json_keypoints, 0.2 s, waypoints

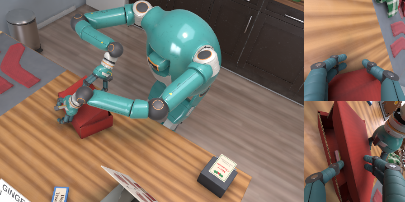R 513 -36 114, 63 14 -76, 77 -23 60, 46, tips 0 -33 144, 12 30 146, -12 31 146. L 667 -60 49, 29 -50 -81, -16 -86 48, 36, tips 0 27 146, 12 -26 146, -12 -26 146. Base. Camera 1001 817 1128, -50 -48 -72, -77 63 12
{"right": {"points": [436.3, -52.5, 205.5, 487.1, -28.5, 94.4, 538.0, -43.7, 134.1], "thumb": [0.0, -33.0, 144.5], "index": [11.5, 29.7, 145.7], "middle": [-11.5, 31.2, 145.7]}, "left": {"points": [632.1, 0.8, 146.7, 662.1, -84.1, 62.5, 671.2, -35.3, 35.5], "thumb": [0.0, 27.2, 145.8], "index": [11.5, -26.3, 146.5], "middle": [-11.5, -26.4, 146.3]}, "base": [0.0, 0.0, 0.000]}

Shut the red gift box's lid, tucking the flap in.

{"right": {"points": [428.9, -50.0, 188.8, 490.8, -28.8, 85.0, 528.7, -41.3, 117.9], "thumb": [0.0, -29.0, 144.5], "index": [11.5, 26.7, 145.7], "middle": [-11.5, 25.8, 145.7]}, "left": {"points": [630.3, 0.8, 144.9, 661.2, -84.2, 61.1, 670.0, -35.6, 34.1], "thumb": [0.0, 27.2, 145.9], "index": [11.5, -26.4, 146.4]}}
